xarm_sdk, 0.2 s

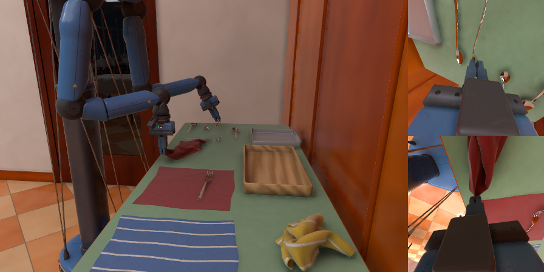R 268 -74 59, 0 0 -100, 100 1 0, 2. L 442 420 80, 45 0 -89, -89 10 -44, 6. Base. Camera 597 -1183 468, -14 95 -29, 99 14 -1
right.set_servo_cartesian([267.5, -73.6, 59.1, -179.9, -0.1, 90.5])
right.set_gripper_position(19)
left.set_servo_cartesian([442.3, 419.8, 79.8, -153.6, 2.6, -95.3])
left.set_gripper_position(57)
base.move(0.0, 0.0, 0.0)

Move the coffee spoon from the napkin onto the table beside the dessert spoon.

right.set_servo_cartesian([267.5, -73.7, 59.0, -179.9, -0.1, 90.5])
right.set_gripper_position(22)
left.set_servo_cartesian([446.2, 427.9, 67.0, -148.0, 2.0, -92.5])
left.set_gripper_position(34)
base.move(-0.1, 0.0, 0.0)
